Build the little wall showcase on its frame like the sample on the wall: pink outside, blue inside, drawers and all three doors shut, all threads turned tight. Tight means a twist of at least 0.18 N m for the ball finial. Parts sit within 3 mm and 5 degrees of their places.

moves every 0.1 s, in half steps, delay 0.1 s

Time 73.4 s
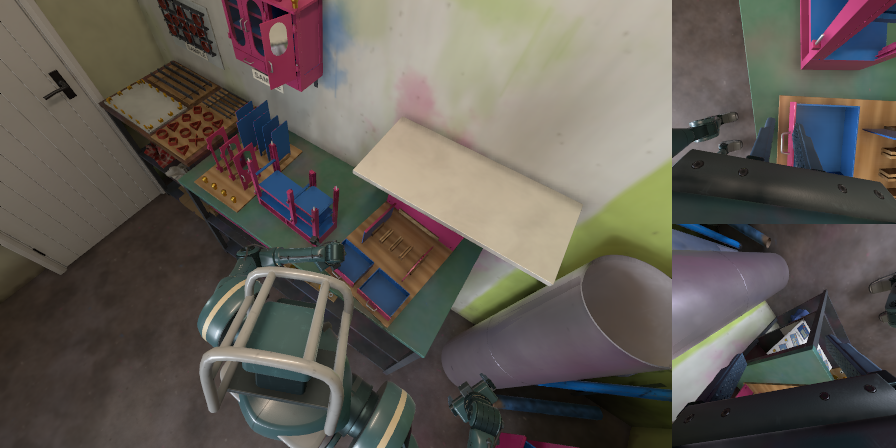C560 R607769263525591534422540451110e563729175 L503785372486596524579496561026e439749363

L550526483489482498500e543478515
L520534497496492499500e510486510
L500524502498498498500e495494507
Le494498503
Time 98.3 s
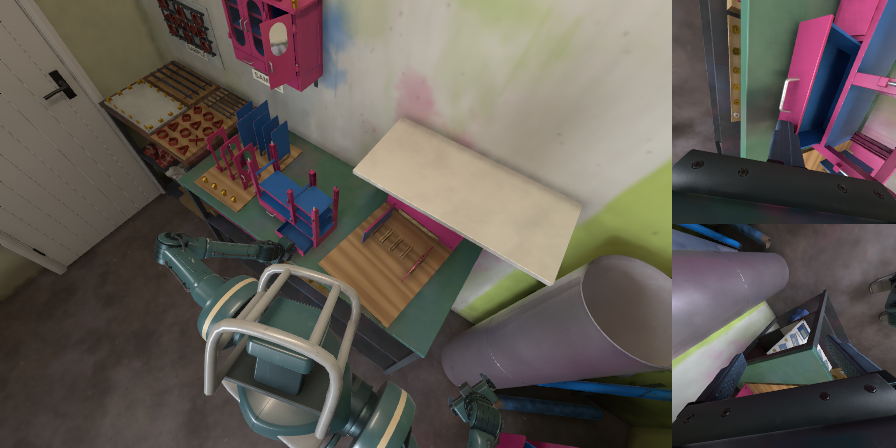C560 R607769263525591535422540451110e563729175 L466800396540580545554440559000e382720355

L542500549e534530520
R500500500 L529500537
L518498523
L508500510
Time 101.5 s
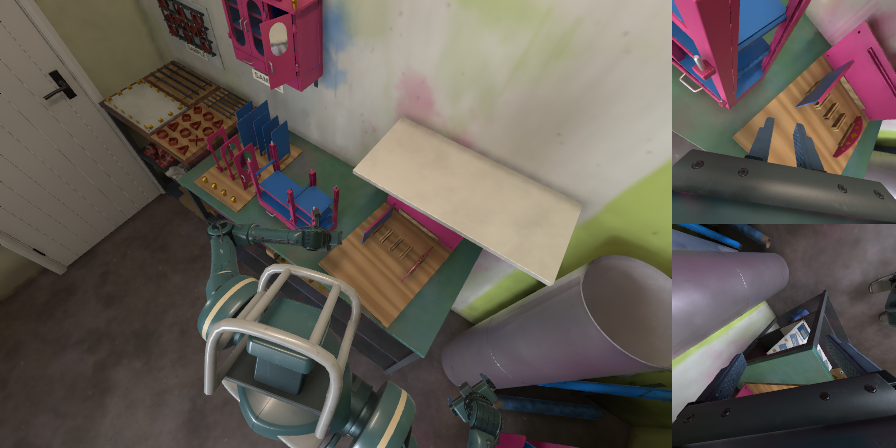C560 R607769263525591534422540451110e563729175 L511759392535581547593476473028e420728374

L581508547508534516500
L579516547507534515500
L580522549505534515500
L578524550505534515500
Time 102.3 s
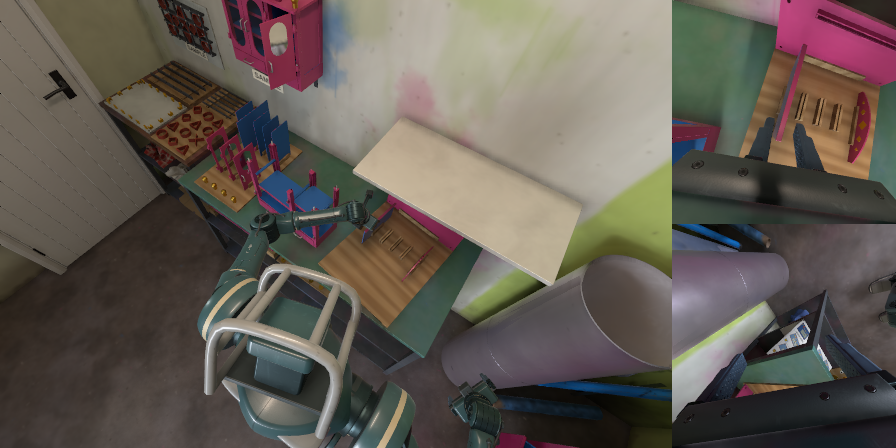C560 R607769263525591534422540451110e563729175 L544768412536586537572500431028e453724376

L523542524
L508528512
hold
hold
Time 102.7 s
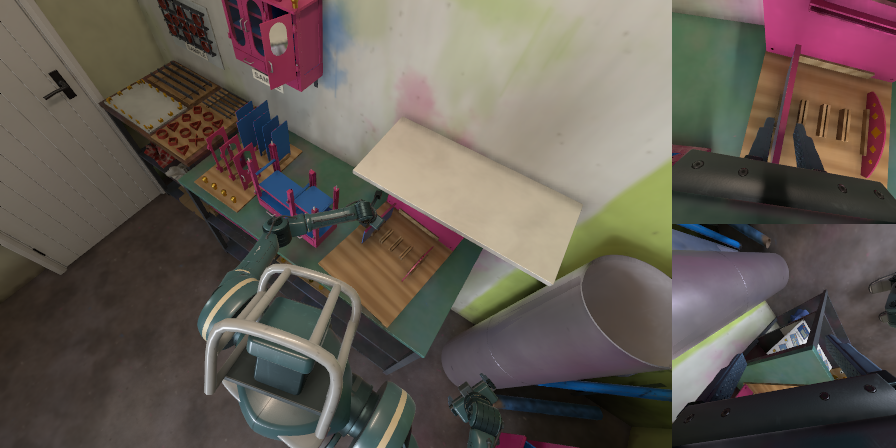C560 R607769263525591534422540451110e563729175 L549775416535586536570502428028e457726374

hold
hold
L504512507
L510524511
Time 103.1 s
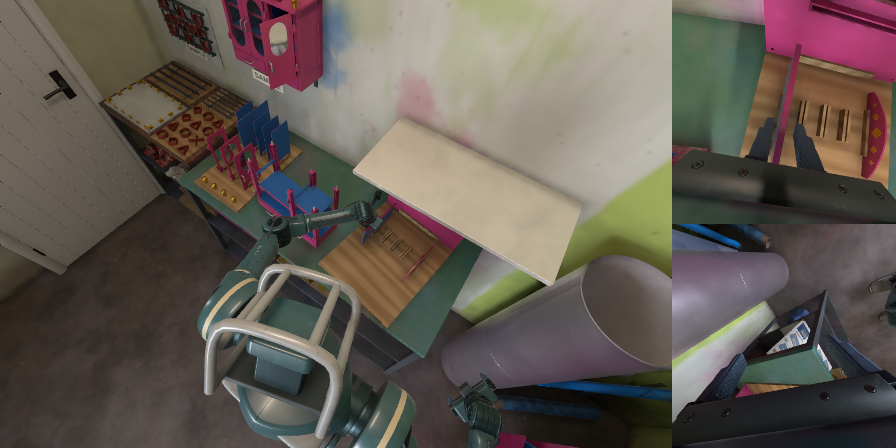C560 R607769263525591535422540451110e563729175 L549775416536586537570501429028e457726374

L513532513498500501500
L513534513
L512530511
L508522510
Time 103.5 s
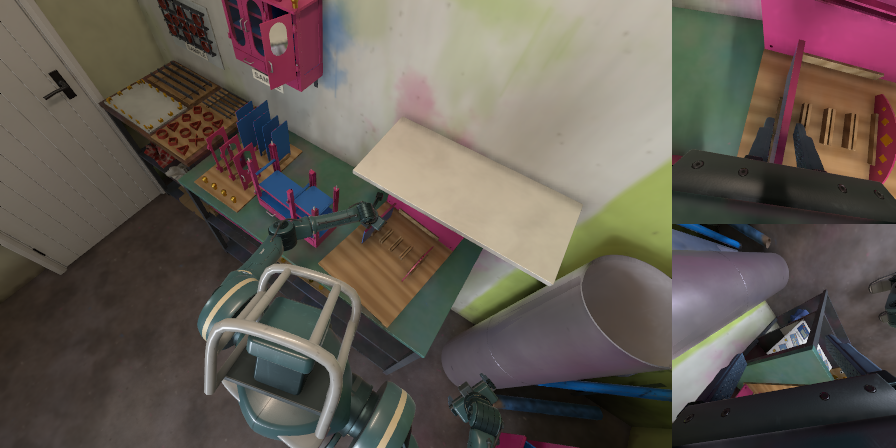C560 R607769263525591534422540451110e563729175 L552782419535586536570501428028e463727372

L504512507
hold
hold
L500500500500500500472
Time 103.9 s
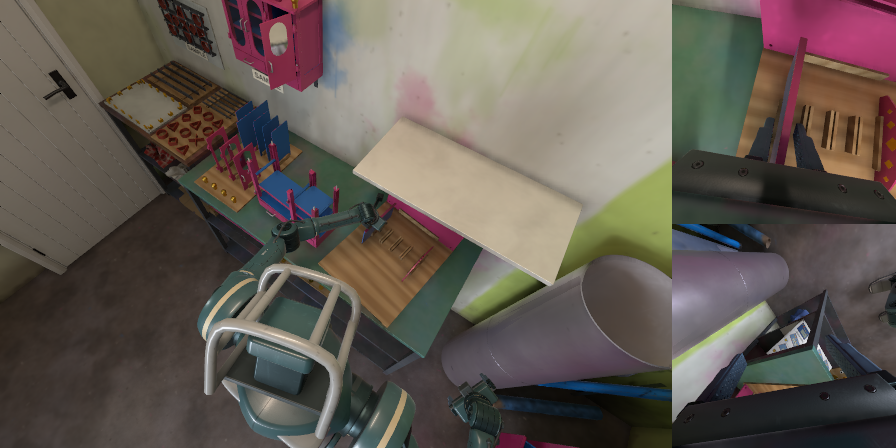C560 R607769263525591535422540451110e563729175 L552784420535586536570501428028e464728371

hold
hold
hold
hold
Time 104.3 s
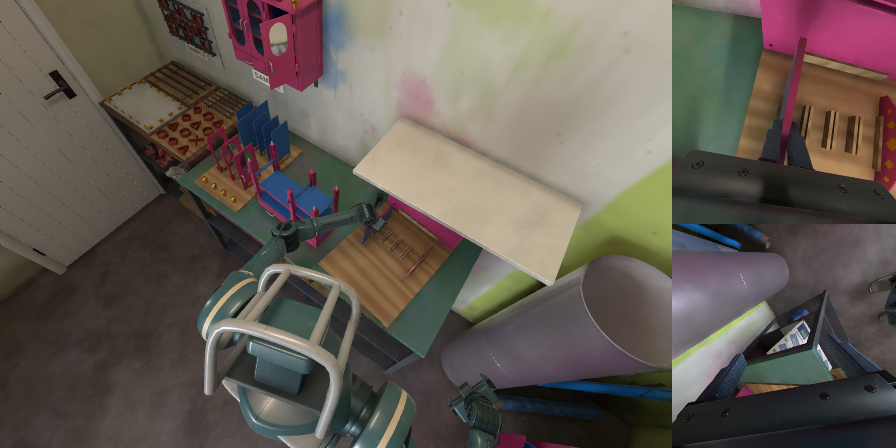C560 R607769263525591535422540451110e563729175 L552784420535586536570501428010e464728371

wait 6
L501498497
hold
hold
hold
L500476500
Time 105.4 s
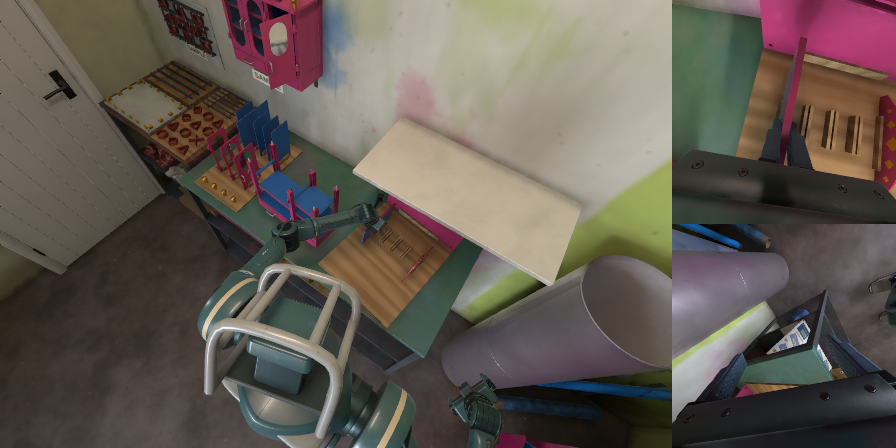C560 R607769263525591534422540451110e563729175 L552784420535586536570501428010e464728371

L497454497501500497500
L477450482509506495500
L452462463520512496500
L433476451526516496500
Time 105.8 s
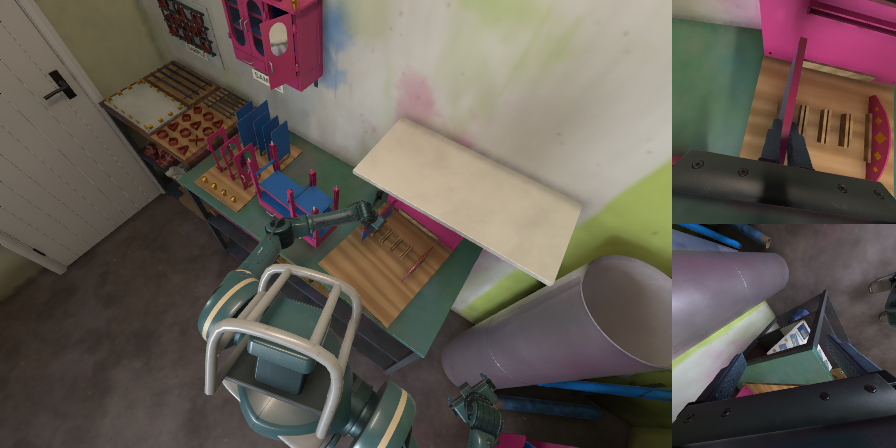C560 R607769263525591535422540451110e563729175 L549776417538584539568503427010e459726373

L426484442529520492500
L424488437529522492500
L424488437529522492500
L424488437532520494500
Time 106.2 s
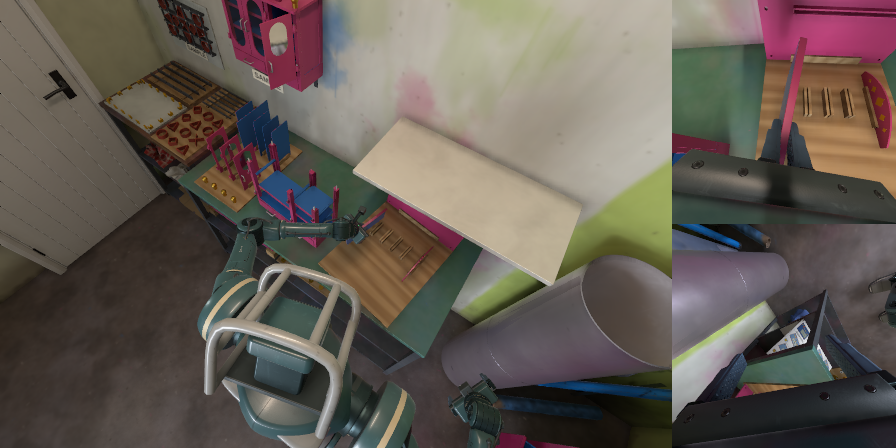C560 R607769263525591535422540451110e563729175 L534772404549572549557516420010e434729376

L422490437532520494500
L424490437531520492500
L425488439531520492500
L422488437530522494500
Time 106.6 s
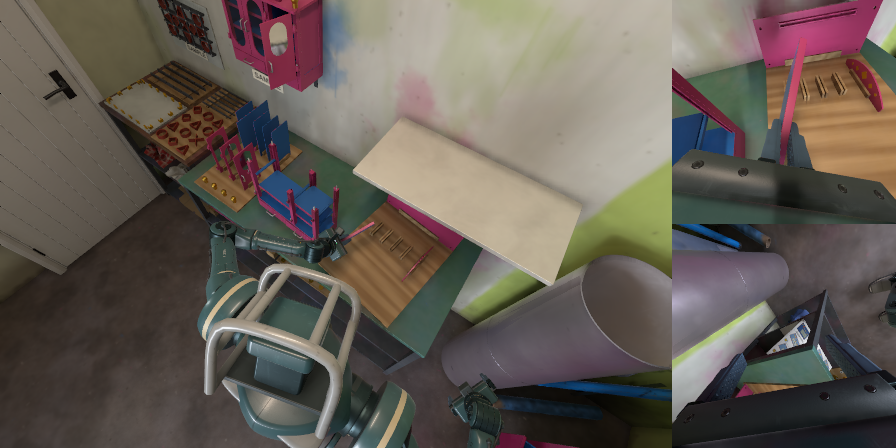C560 R607769263525591535422540451110e563729175 L515769389562555557545534418010e407728370

L423490441530522494500
L421496446530522496500
L418502451529524499500
L417506460528526501500
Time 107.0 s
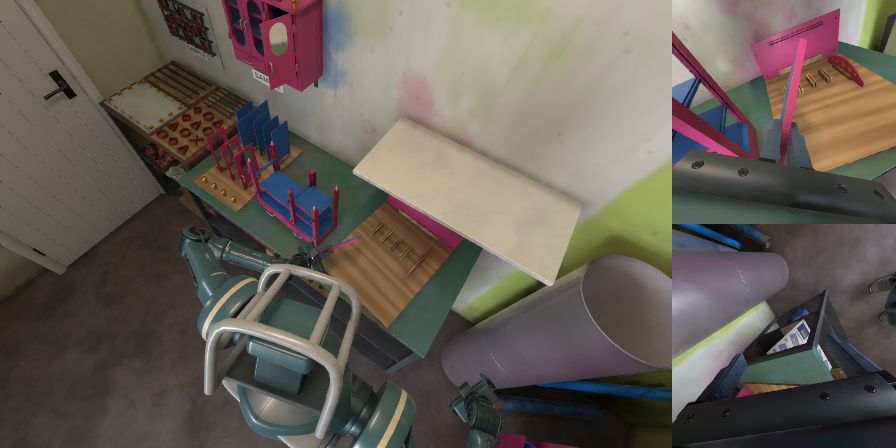C560 R607769263525591535422540451110e563729175 L498768377573541555532551420010e388720361

L416512469525528504500
L417518477523528507500
L415524486524528509500
L416526494523528511500
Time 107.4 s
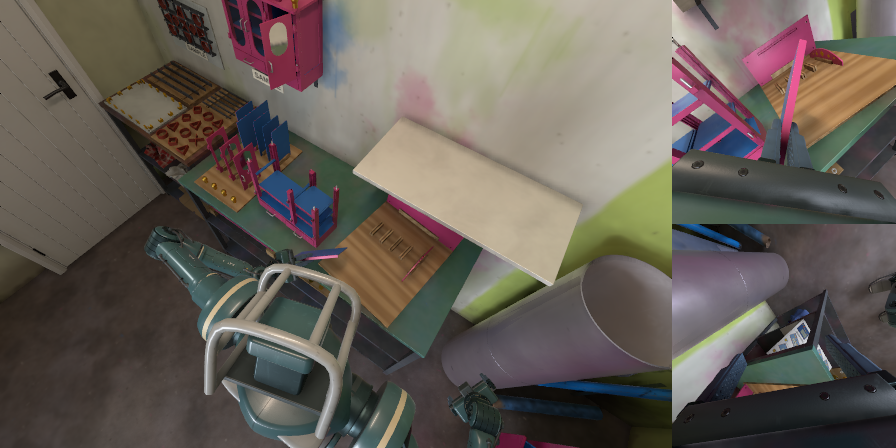C560 R607769263525591535422540451110e563729175 L479772372581536546514565425010e377705353

L415522503523528511500
L417512515525526511500
L418500525528524509500
L420488537532520508500
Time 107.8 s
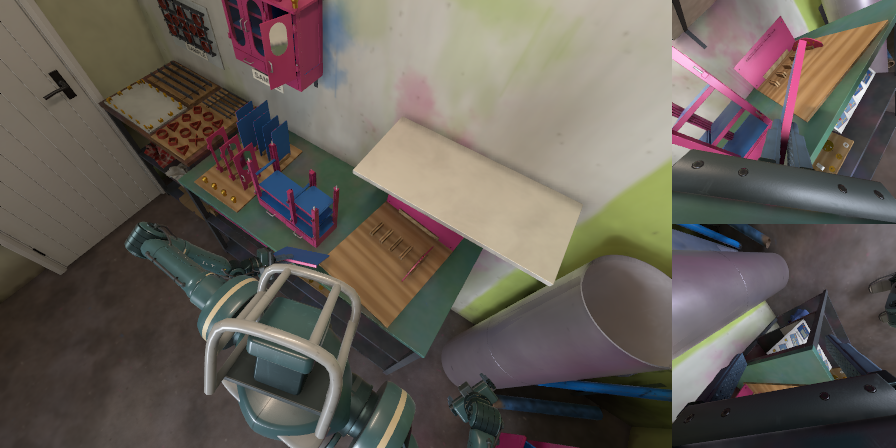C560 R607769263525591535422540451110e563729175 L463776374586536537496576436010e374695350

L425476546534516506500
L429466558535514503500
L433456565537510503500
L435452570537508503500
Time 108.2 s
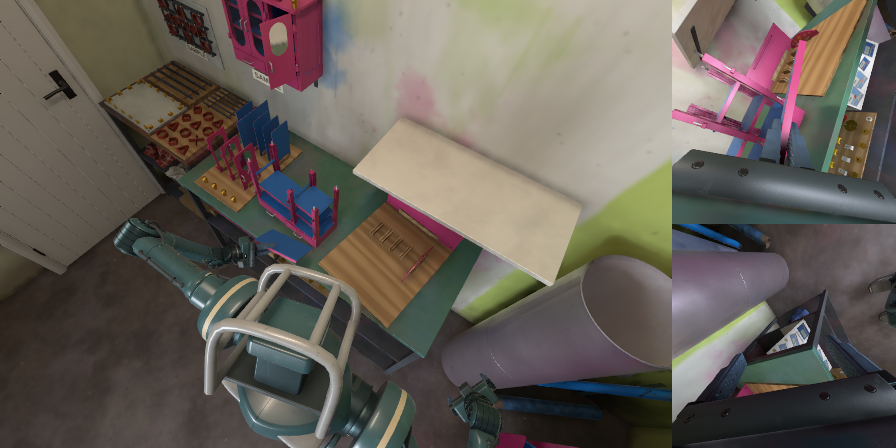C560 R607769263525591535422540451110e563729175 L446770385589531535486589458010e373685347

L436450572536508501500e496486489
L436450572536510501500e494496489
L436450572536510501500e496502495
L435450570536508501500
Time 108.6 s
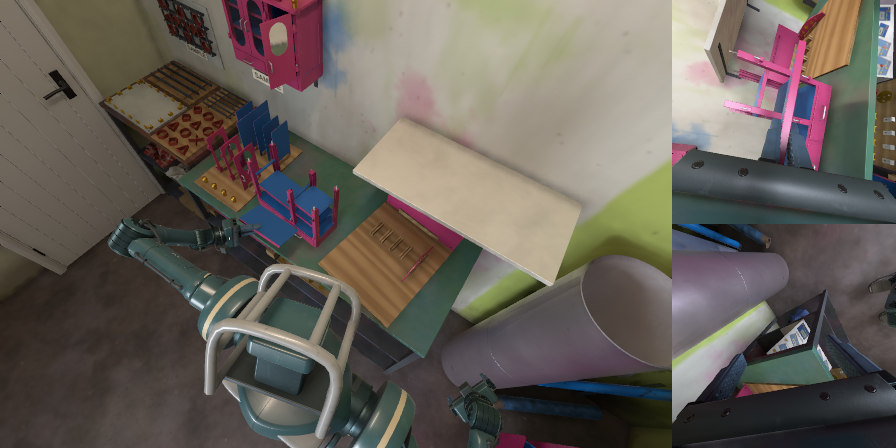C560 R607769263525591534422540451110e563729175 L432760400591523535482597484010e372682345

L437452570536508501500
L448454572534506501500
L463462571530506501500
L489476556519504500500
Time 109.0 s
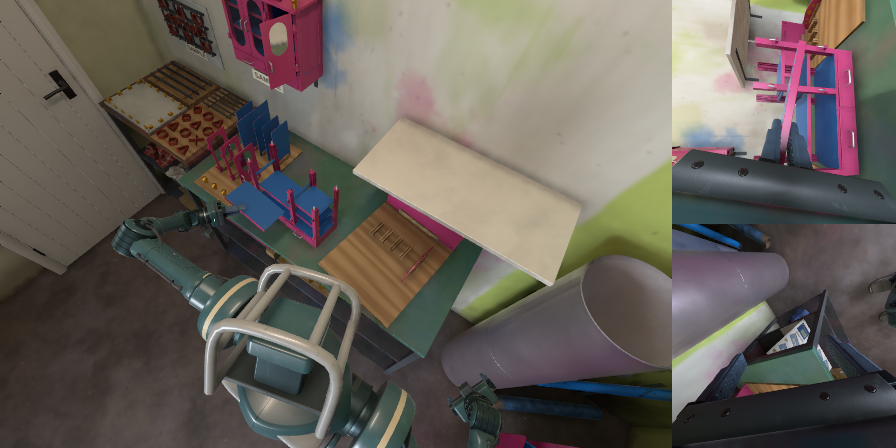C560 R607769263525591535422540451110e563729175 L420750416593515534481598510010e372685346

L513490540
L518498521
hold
hold
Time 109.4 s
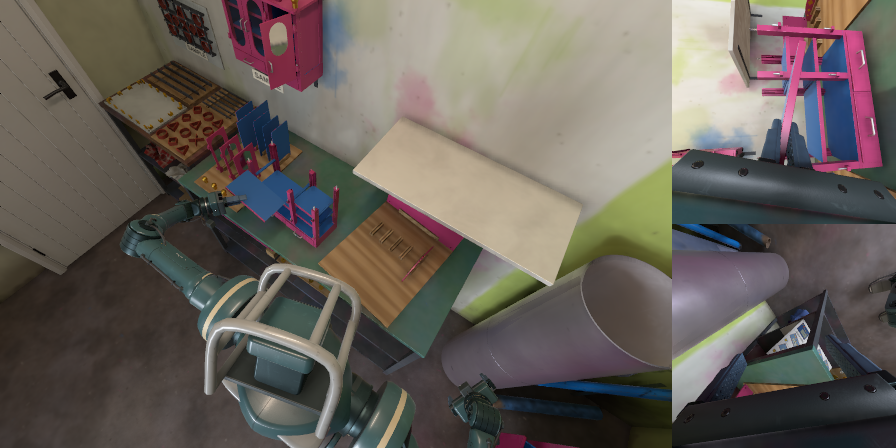C560 R607769263525591534422540451110e563729175 L421748423593513534481597516010e373690349

hold
hold
L499498498499502498500
L499498498501504497500
L502498499501504497500
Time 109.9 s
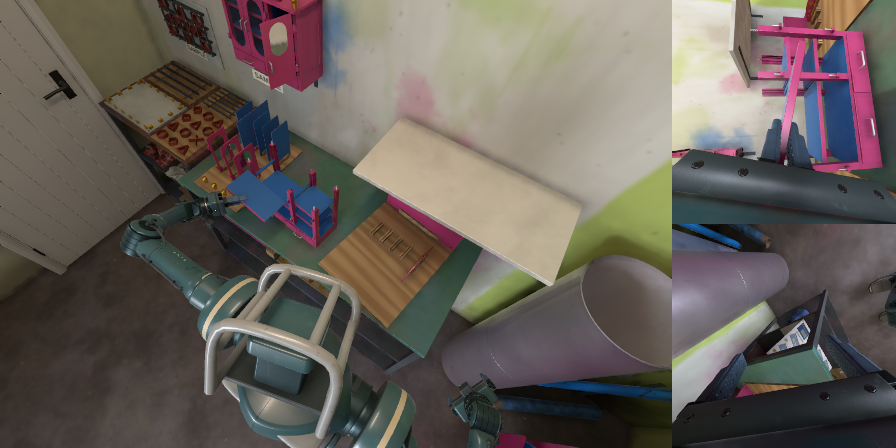C560 R607769263525591534422540451110e563729175 L421748423594513533481597516010e373690349

L502498499501504497500
hold
hold
L499500498502500499500
hold
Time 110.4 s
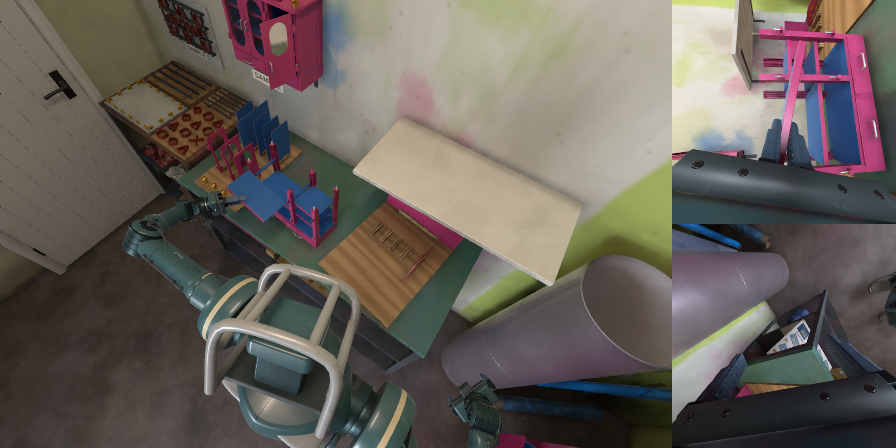C560 R607769263525591534422540451110e563729175 L421748423594511531483597517010e374691349

hold
hold
L504498505501502497500
L510498511503504497500
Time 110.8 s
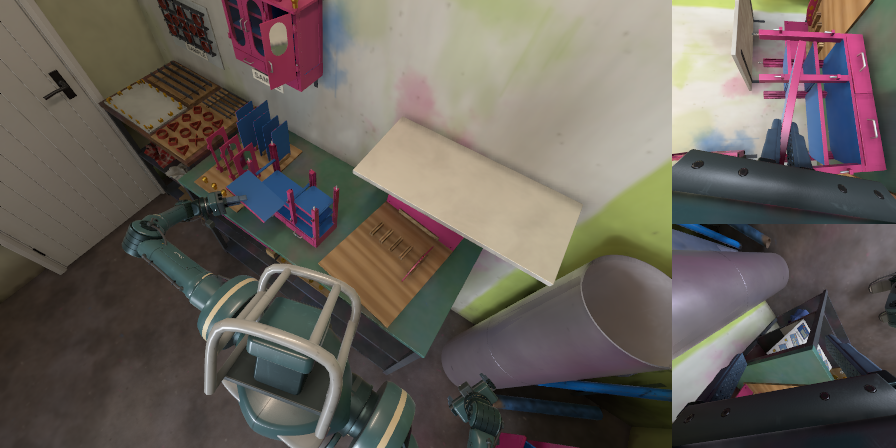C560 R607769263525591535422540451110e563729175 L421748423594511531483597518010e374691349

L517500520
L524500528
L535498541
L545498552
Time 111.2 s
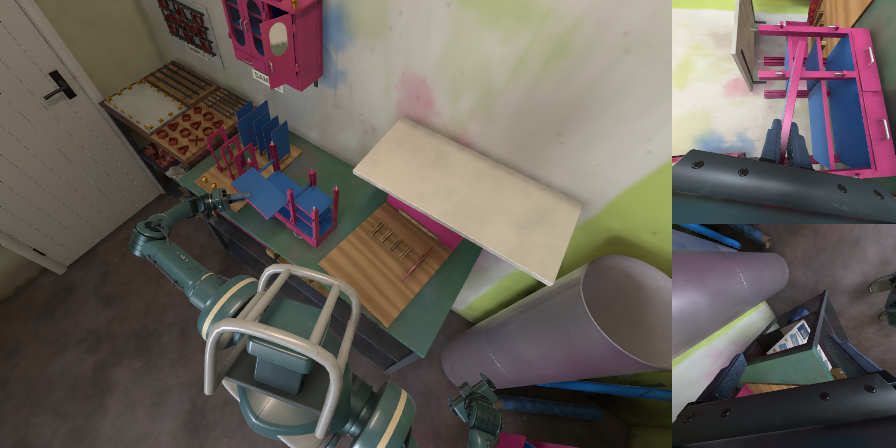C560 R607769263525591535422540451110e563729175 L427748429595510529484597519010e375698352

L552498561
L553498563
L546498556
L539500548501500497500
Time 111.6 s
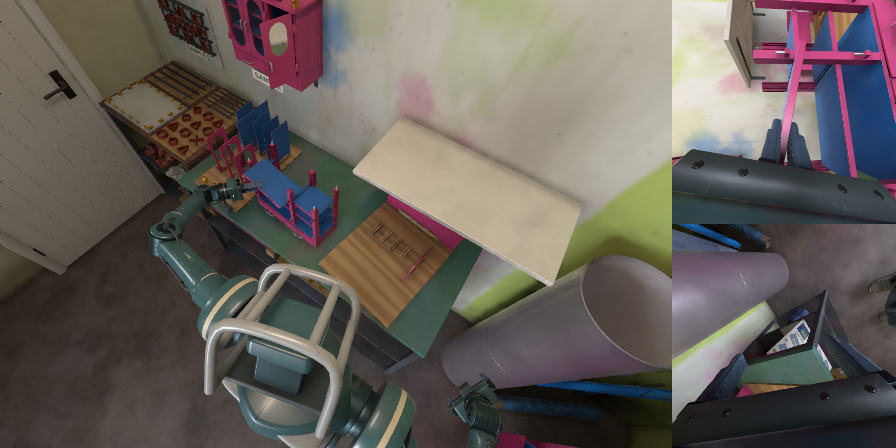C560 R607769263525591534422540451110e563729175 L438748442595510529484597519010e382709358

L532498540
L527498531
L516506518496500495500e528502520
L507516508490500489500
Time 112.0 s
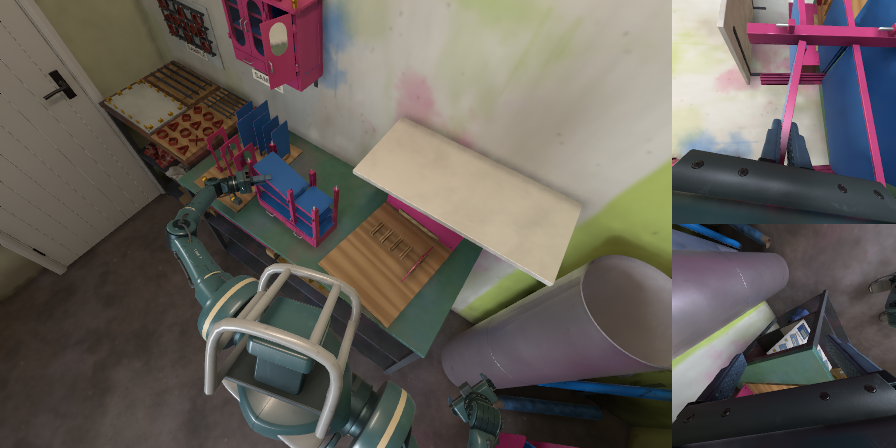C560 R607769263525591534422540451110e563729175 L443748448595509529485597519010e388712363

L502524506486498484500
L503532501483500480500e535534516
L500528500485500482500e535530516
L501520502489500485500
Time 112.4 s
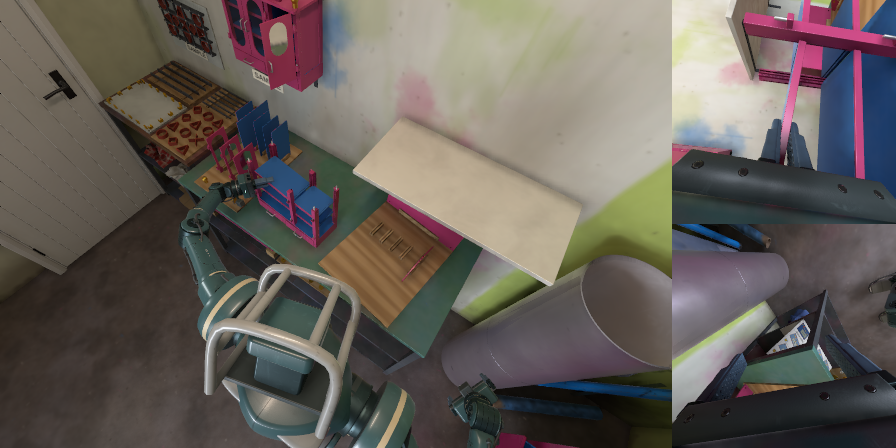C560 R607769263525591534422540451110e563729175 L444753449596500529497600508010e394716367

L500512500493500492500
hold
hold
L500500500
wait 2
L500500500498500501516
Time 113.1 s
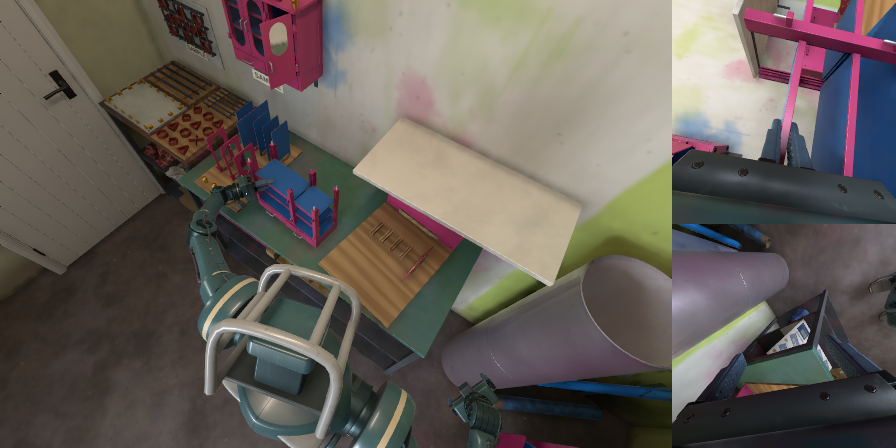C560 R607769263525591535422540451110e563729175 L444755449596496529502600505010e399720368

hold
hold
hold
hold
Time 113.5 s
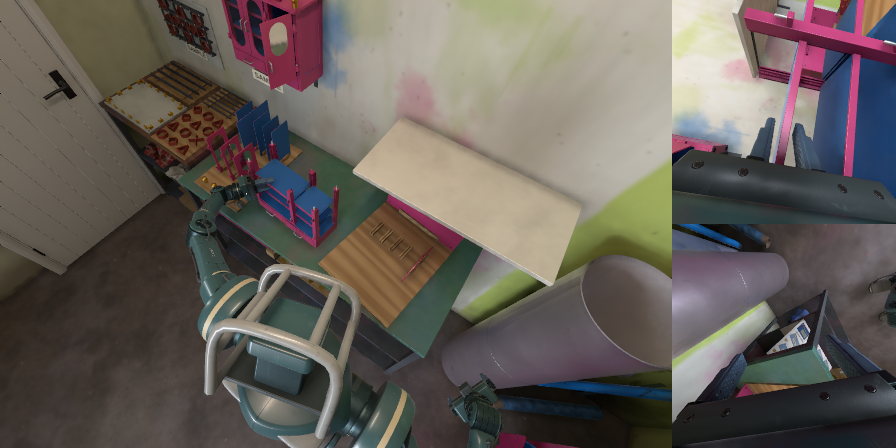C560 R607769263525591535422540451110e563729175 L444755449596497529502600504026e398720368

hold
L493500498
L474502492
L455496485501500497500
L443474475501500496500
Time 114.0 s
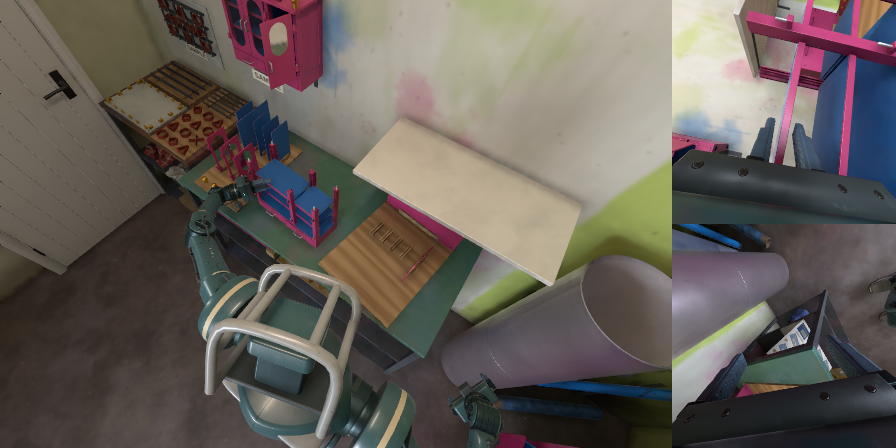C560 R607769263525591534422540451110e563729175 L440755448596497529502600504026e398720368

L447446467497502492500
L461416465496506487500
L476402466497510484500
L482398470
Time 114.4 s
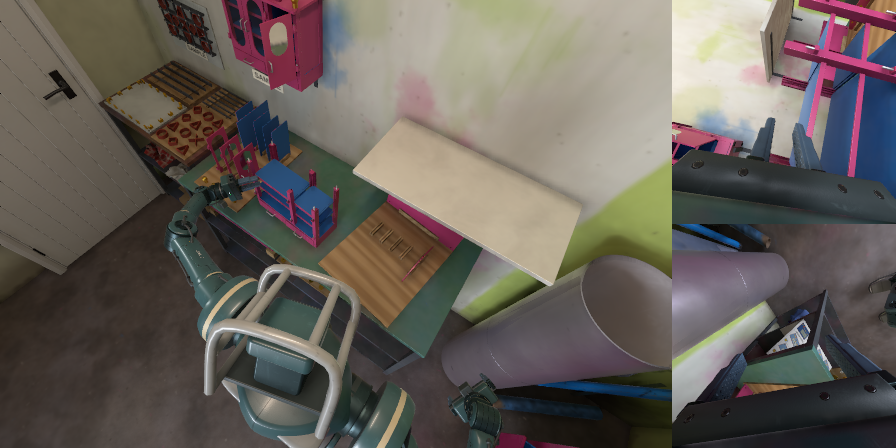C560 R607769263525591535422540451110e563729175 L430739441596489526511599501026e385709361

L482400472500502500500
L481402475503498508500
L482414479504494513500
L487436485503494514500
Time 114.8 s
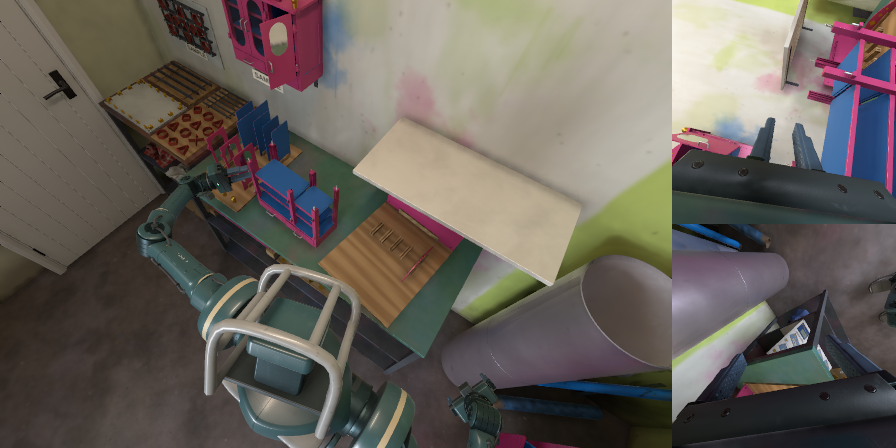C560 R607769263525591535422540451110e563729175 L427721436596491526509600503026e376699353

L491458491501496510500
L494480496501498504500
hold
hold
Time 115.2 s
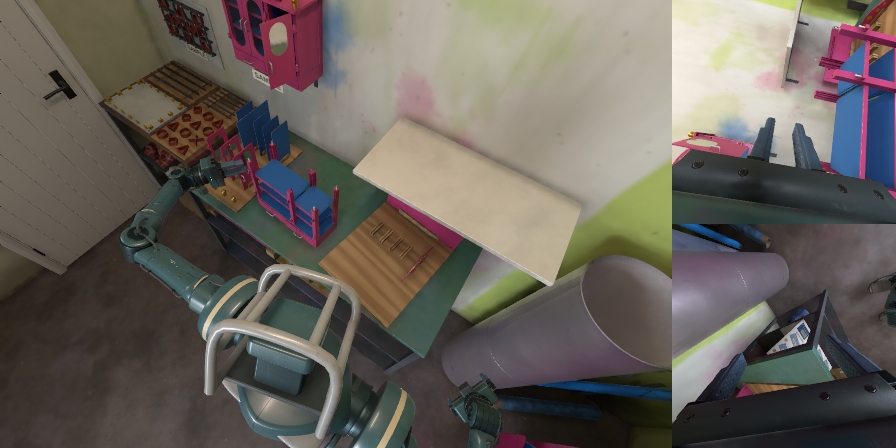C560 R607769263525591535422540451110e563729175 L425713434596497529502600504026e371693346

hold
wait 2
B500502499
B500504498
B500507498
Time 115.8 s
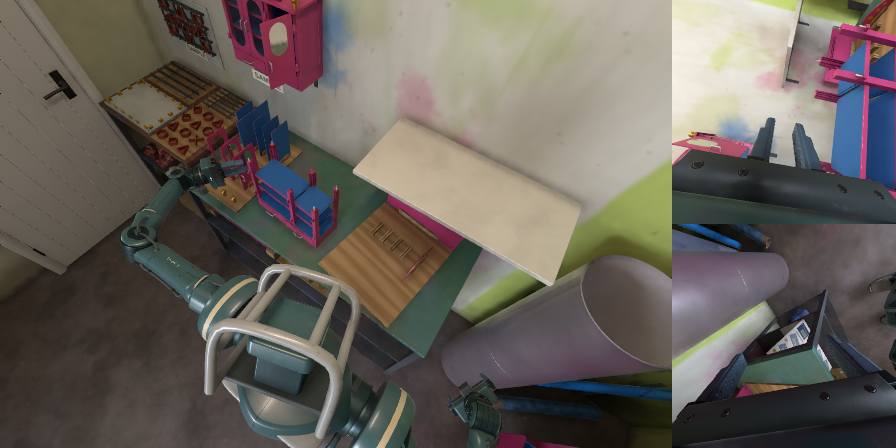C560 R606769263525591535422540451110e563729175 L425713435596496529503600504026e371693347

B500510497
B500514496
B500516495
B500519494
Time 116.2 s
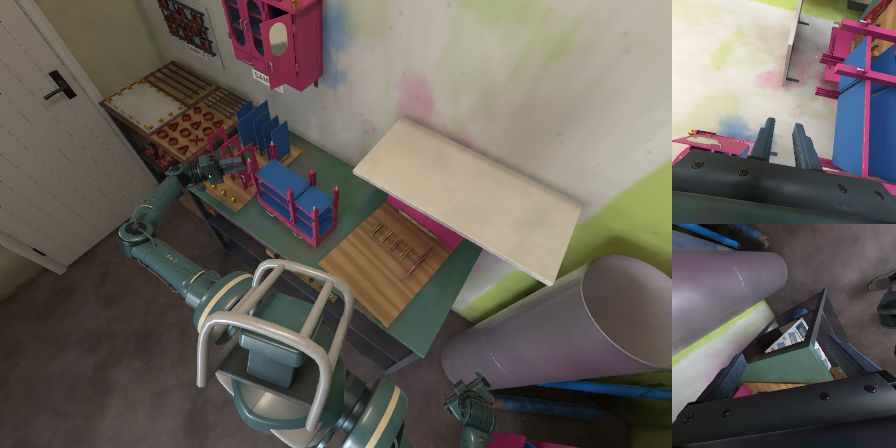C560 R603769264525591534422540452110e559729177 L423713438596496528503600504026e369693350

B500521493
B500523492
B500526491
B500528491
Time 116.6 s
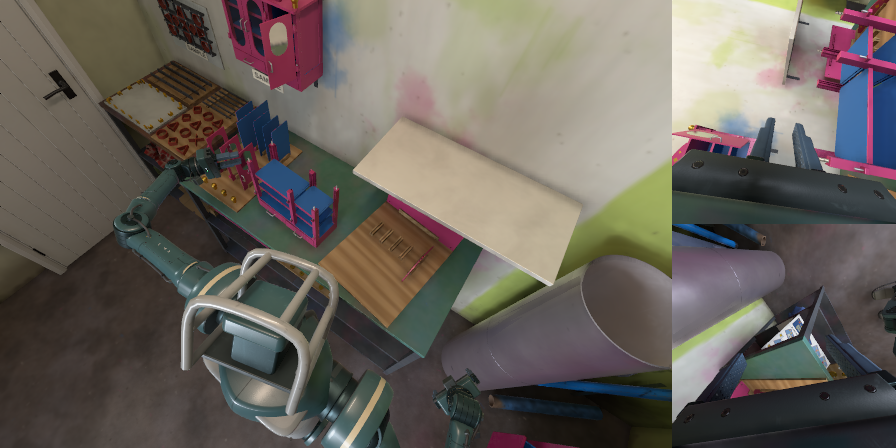C560 R594769267526591534421540454110e547729182 L418713446597496525503600504026e362693360

B500530490
B500532490
B500534489
B500535489
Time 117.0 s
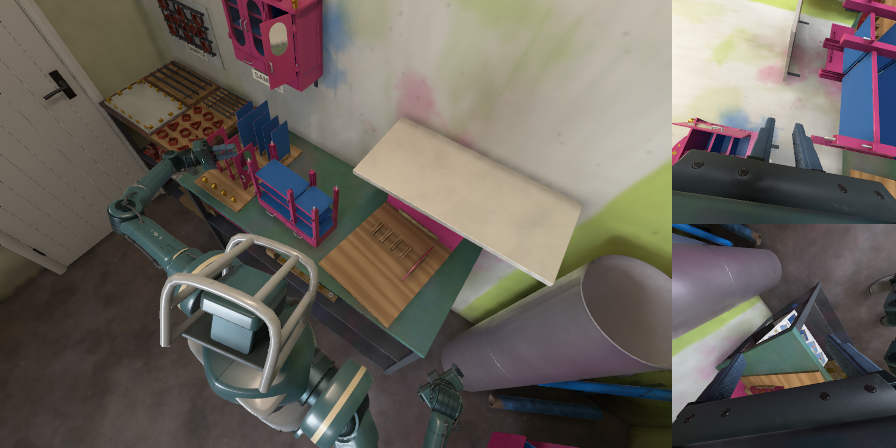C560 R584769271527591533419540456110e537729186 L414713454597496523503600504026e356693368

B500536488
B501537488
B501538487
B500539487
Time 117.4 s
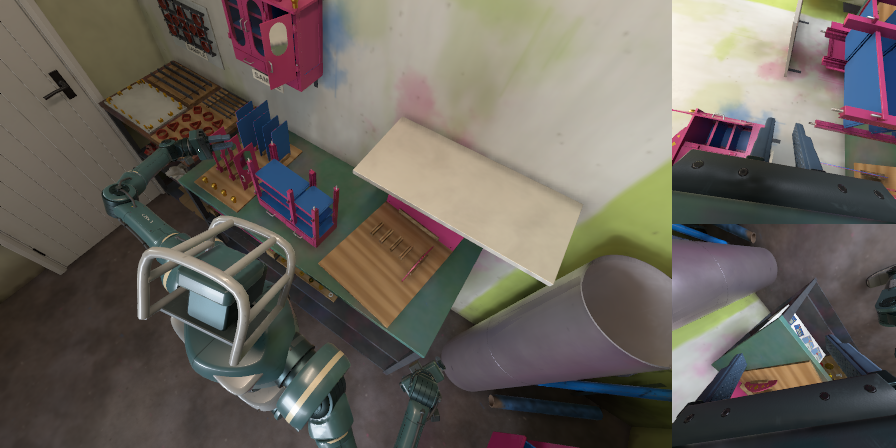C560 R572769277528591532418540459110e522729193 L408713466598496519503600504026e347693382

B500540487
B500541487
B500540487
B500540487
